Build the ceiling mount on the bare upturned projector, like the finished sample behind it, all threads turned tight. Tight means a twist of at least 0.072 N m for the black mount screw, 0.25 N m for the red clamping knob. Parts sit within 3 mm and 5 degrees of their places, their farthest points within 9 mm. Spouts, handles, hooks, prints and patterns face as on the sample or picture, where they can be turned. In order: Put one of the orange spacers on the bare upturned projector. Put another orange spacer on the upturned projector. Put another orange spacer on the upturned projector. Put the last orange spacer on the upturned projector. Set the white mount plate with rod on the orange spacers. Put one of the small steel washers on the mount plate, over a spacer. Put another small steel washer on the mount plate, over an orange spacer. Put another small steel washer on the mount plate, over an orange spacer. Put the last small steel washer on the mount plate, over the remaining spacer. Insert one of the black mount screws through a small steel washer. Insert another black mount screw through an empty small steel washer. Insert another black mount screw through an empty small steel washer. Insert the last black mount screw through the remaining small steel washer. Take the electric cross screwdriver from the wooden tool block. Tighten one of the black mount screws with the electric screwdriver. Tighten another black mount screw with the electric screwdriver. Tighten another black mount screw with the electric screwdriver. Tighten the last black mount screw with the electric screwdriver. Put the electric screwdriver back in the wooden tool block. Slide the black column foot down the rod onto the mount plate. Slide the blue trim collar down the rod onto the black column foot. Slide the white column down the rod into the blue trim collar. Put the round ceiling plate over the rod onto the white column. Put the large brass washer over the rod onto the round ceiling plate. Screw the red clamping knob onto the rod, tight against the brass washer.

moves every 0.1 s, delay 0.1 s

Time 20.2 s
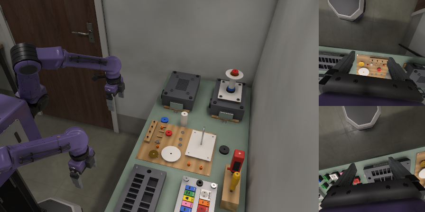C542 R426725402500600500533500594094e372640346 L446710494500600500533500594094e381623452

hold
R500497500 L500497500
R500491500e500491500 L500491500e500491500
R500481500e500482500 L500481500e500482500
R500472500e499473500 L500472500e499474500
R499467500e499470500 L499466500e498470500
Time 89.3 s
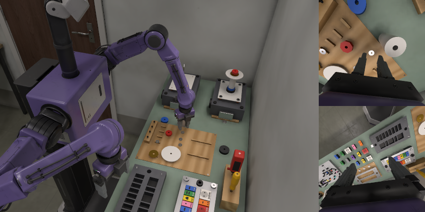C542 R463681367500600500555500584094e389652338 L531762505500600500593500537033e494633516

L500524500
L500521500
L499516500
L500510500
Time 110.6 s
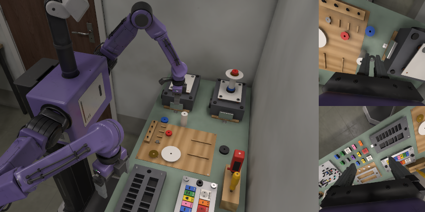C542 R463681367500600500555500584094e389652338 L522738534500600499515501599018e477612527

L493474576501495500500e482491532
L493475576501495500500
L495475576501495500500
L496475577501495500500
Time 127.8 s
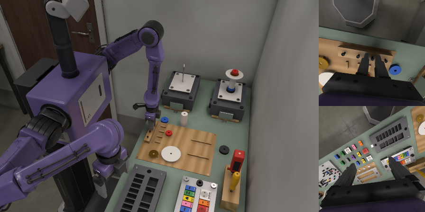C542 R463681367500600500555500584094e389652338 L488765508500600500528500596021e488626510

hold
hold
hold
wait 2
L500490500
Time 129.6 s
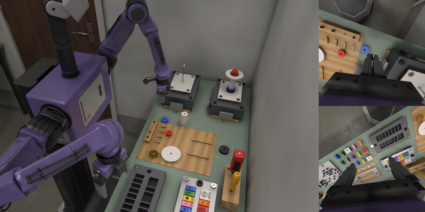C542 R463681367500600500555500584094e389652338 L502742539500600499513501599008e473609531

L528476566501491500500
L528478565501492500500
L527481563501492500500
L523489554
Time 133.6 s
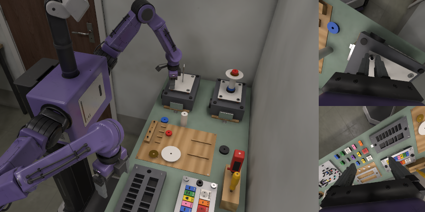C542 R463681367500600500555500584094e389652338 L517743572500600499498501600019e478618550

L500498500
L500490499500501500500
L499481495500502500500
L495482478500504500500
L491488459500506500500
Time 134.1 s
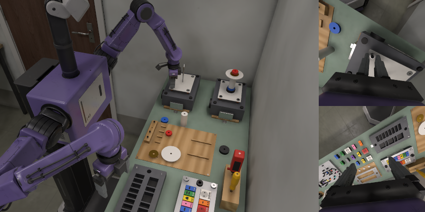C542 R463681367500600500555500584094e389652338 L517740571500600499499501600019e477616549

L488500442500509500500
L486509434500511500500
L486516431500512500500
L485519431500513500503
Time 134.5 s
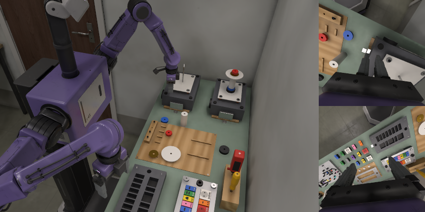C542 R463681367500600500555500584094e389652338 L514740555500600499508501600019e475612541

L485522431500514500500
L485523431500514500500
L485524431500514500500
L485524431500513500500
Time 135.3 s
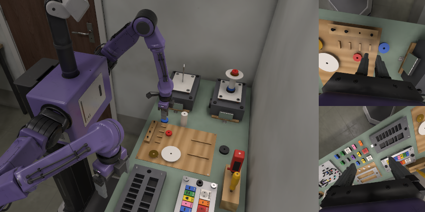C542 R463681367500600500555500584094e389652338 L505754514500600501534499594022e482617517

L494510471
L497505484
L499502494
hold
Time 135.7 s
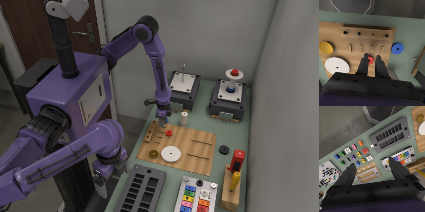C542 R463681367500600500555500584094e389652338 L503757504500600500538500592022e483620508

hold
hold
B498500505
B492500519
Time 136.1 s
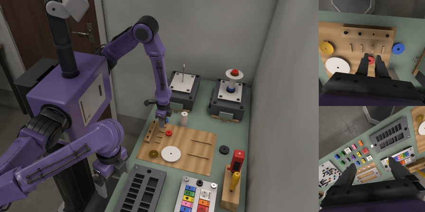C542 R463681367500600500555500584094e389652338 L503757504500600500538500592022e483620508

B485500536
R499499503 L498500502500500500500 B481499545
L498499503 B483499539
B490500522
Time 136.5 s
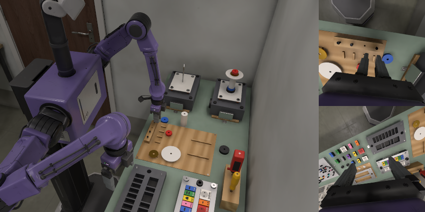C542 R467681376500600500546500589094e395652339 L493757516500600500529500596022e475620516

R501501498
L503501496
hold
hold
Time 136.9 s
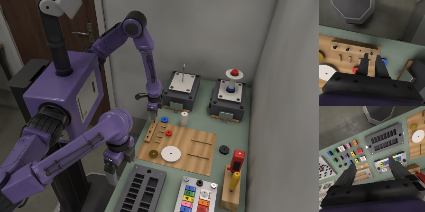C542 R468681377500600500544500590094e398652340 L491757518500600500527500596022e470620520

hold
hold
hold
hold
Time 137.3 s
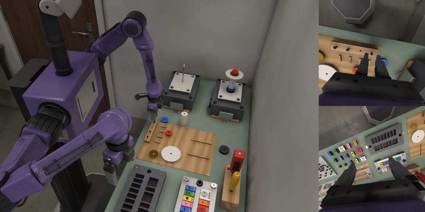C542 R468681378500600500544500590094e398652340 L491757518500600500527500596022e471620520

hold
hold
hold
hold
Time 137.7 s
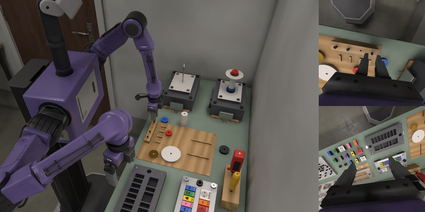C542 R468681378500600500544500590094e398652340 L491757518500600500527500596022e471621520

hold
L500510500
L499520501
L499525501
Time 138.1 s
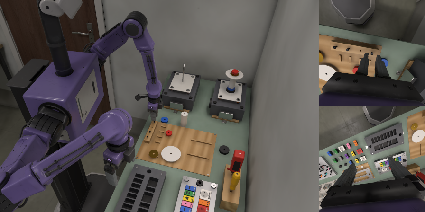C542 R468681378500600500544500590094e398652340 L491758518500600500527500596022e471621520

L500523501
L500515501
hold
hold
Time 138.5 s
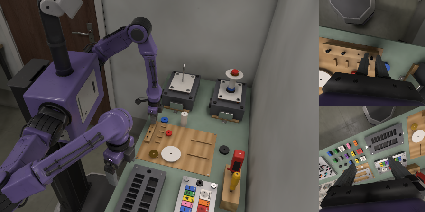C542 R468681378500600500544500590094e398652340 L491765518500600500527500596022e476627520

hold
hold
L500500500500500500478
hold
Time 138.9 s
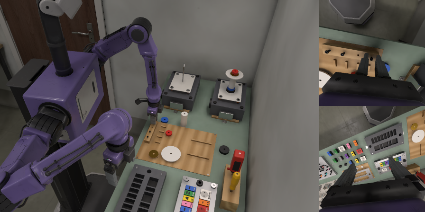C542 R468681378500600500544500590094e398652340 L491765519500600500527500596022e476627520

L500500500
hold
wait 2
L500490500
L501480500
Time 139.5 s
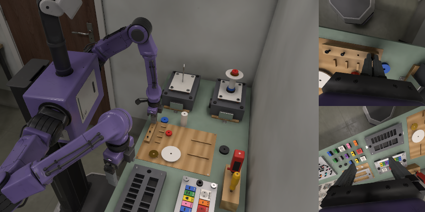C542 R468681378500600500544500590094e398652340 L491765518500600500527500596008e476627520

L505469503
L511465508
L525463517
L539463526500499500500
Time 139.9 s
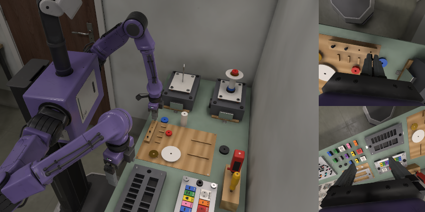C542 R468681378500600500544500590094e398652340 L493756520500600500527500596008e472621521

L550464533
L555464537500498500500
L557465539
L557466540501498500500
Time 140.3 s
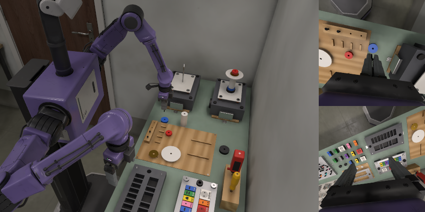C542 R468681378500600500544500590094e398652340 L507745529500600499526501597008e468616527

L556468543501498500500
L554470547501497500500
L552473552
L548476556500497500500
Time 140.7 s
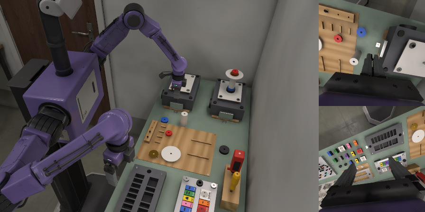C542 R468681378500600500544500590094e398652340 L524736542500600500524500597008e469617533

L544481561
L539484564500498500500
L534489568501498499500
L529492571501498499500
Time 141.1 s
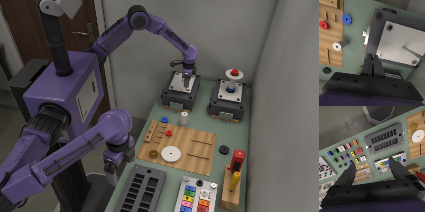C542 R468681378500600500544500590094e398652340 L538730559499600499522501598008e473623543

L524496574501498499500
L521499575500498499500
L519504575500498500500
L518508572
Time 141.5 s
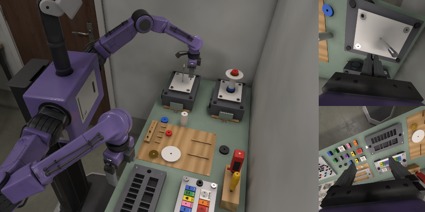C542 R468681378500600500544500590094e398652340 L546728581500600499519501598008e476632554

L514512560501498500500
L510515545
L506512527
L503508513
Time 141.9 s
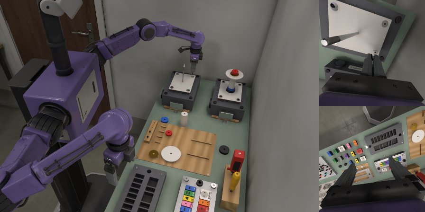C542 R468681378500600500544500590094e398652340 L550732599499600500518501598008e479647564

hold
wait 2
L500500500
hold
hold
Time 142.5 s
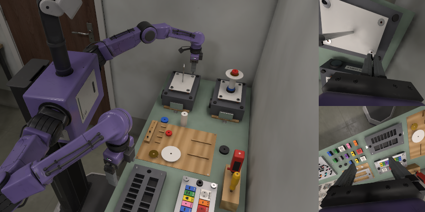C542 R468681378500600500544500590094e398652340 L551733602500600500517500598008e480651565

hold
L500506500501500498500
L500511500503500497500
L500513500
L500511500
L500509500501500499500
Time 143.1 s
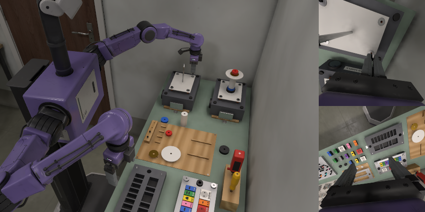C542 R468681378500600500544500590094e398652340 L551736602502600502517498598008e480650565

L499508500
L500507500
L500507500
hold
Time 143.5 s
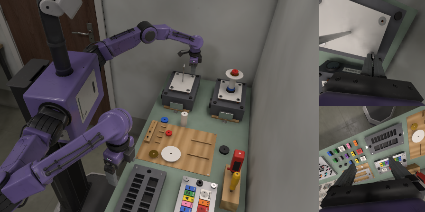C542 R468681378500600500544500590094e398652340 L551738602502600503517497598008e480651564

hold
hold
hold
hold
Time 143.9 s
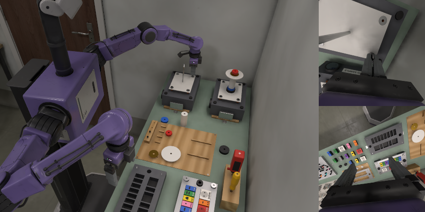C542 R468681378500600500544500590094e398652340 L551739602502600503517497598008e481652564

L500505500
L500509500
L500512500
L500511500
hold
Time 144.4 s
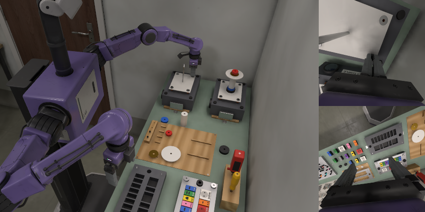C542 R468681378500600500544500590094e398652340 L551742602502600503518497598008e481653564

hold
hold
hold
hold
hold
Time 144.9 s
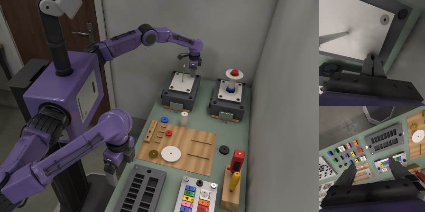C542 R468681378500600500544500590094e398652340 L551743601503600503518497598008e481654564

L500500501500500500511
hold
hold
hold
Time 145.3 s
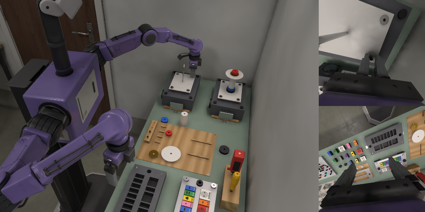C542 R468681378500600500544500590094e398652340 L551743602503600503518497598019e481655565

L500498499
L499488498
L498478493
L494472475500501500500
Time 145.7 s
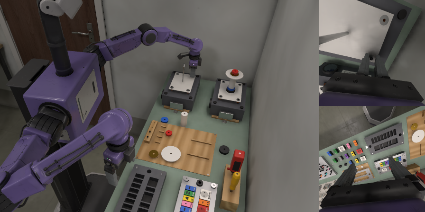C542 R468681378500600500544500590094e398652340 L551742601503600503517497598019e481654565

L489473455e493449475
L484479437
L481485428500501500500
L479491424500502501500
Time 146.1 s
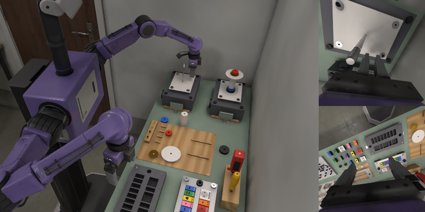C542 R468681378500600500544500590094e398652340 L548734588503600502519497598019e479641559

L478496423499502501503
L476501423499502501500
L473504424499502501500
L468507425499502501500
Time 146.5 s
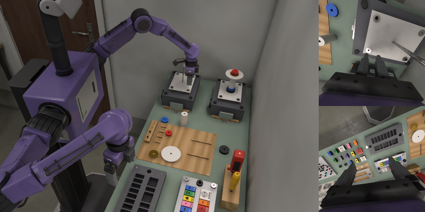C542 R468681378500600500544500590094e398652340 L541733565503600502520497598022e476628547

L465510427499502501500
L460513430499502501500
L456516434499502501500
L453519437499502501500
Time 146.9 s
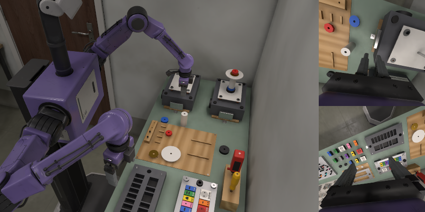C542 R468681378500600500544500590094e398652340 L531736543502600502522498597022e472621535

L450521440499502501500
L447523443499502501500
L445524446499502501500
L443526449499502501500
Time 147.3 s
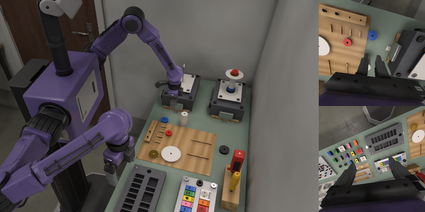C542 R468681378500600500544500590094e398652340 L516742525502600501524498597022e469618524

L442527451499502501500
L441528452
L443527454499502501500
L450524460
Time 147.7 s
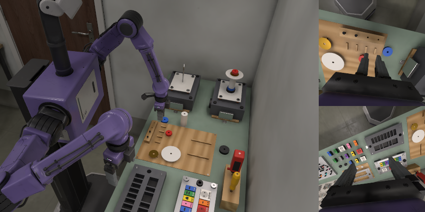C542 R468681378500600500544500590094e398652340 L498751509501600501526499596022e466618515

L460519468
L474512480
hold
hold
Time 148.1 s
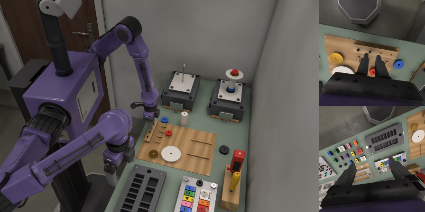C542 R468681378500600500544500590094e398652340 L486756500501600500527500596022e465620506

hold
hold
hold
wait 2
L500500500
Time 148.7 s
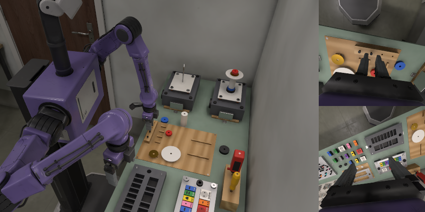C542 R468681378500600500544500590094e398652340 L485757500501600500527500596022e465620506

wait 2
L500511499
L500521498
L500526498
L501523499
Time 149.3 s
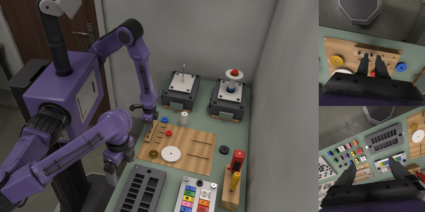C542 R468681378500600500544500590094e398652340 L485760499500600500527500596022e467622505

L500515500
L500508500500500500500
hold
hold
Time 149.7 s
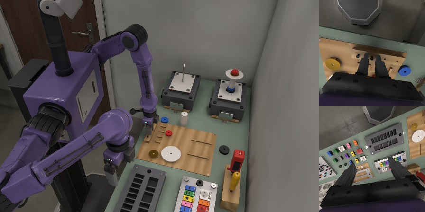C542 R468681378500600500544500590094e398652340 L485765499500600500527500596022e470627504

hold
L500500500500500500478
hold
hold
hold
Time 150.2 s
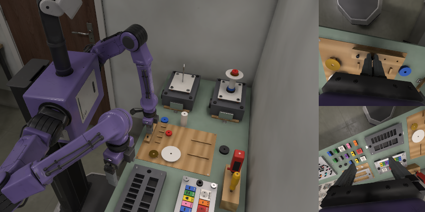C542 R468681378500600500544500590094e398652340 L485765499500600500527500596008e471628504

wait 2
L500490501
L500480502
L502471510500499500500
L504469520
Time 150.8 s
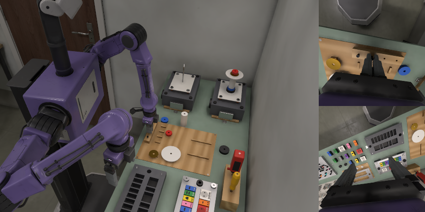C542 R468681378500600500544500590094e398652340 L485763499500600500527500596008e469626504

L507470538500497501500
L510473553500497501500
L512475564500496501500
L512477569501495500500
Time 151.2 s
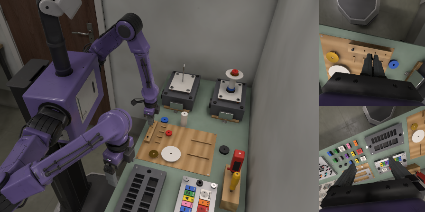C542 R468681378500600500544500590094e398652340 L487754508500600500525500597008e466618513

L513478571501495500500
L513479572501495500500e490487542
L515479572501495500500
L517479572501494500500
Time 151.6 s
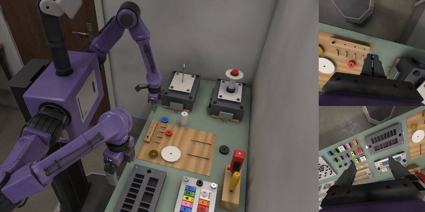C542 R468681378500600500544500590094e398652340 L492747529500600499521501598008e464613528

L520479571501494500500
L522479571501494500500
L524479570501494500500
L526479570501494500500
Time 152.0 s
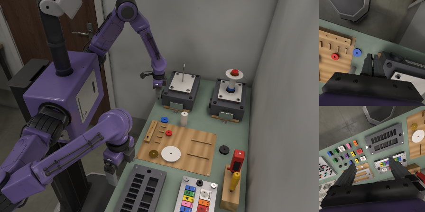C542 R468681378500600500544500590094e398652340 L497740550500600499515501599008e461611540

L528479569501494500500
L530479568501494500500
L532479567501494500500
L534479566501494500500
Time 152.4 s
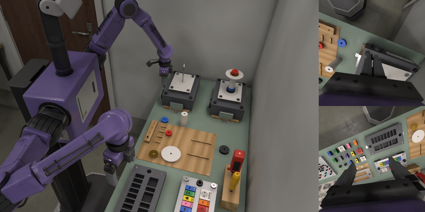C542 R468681378500600500544500590094e398652340 L506734571500600500509500600008e460612550

L536481565500495500500
L536485565500495500500
L536493564500495499500
L534501561501495499500
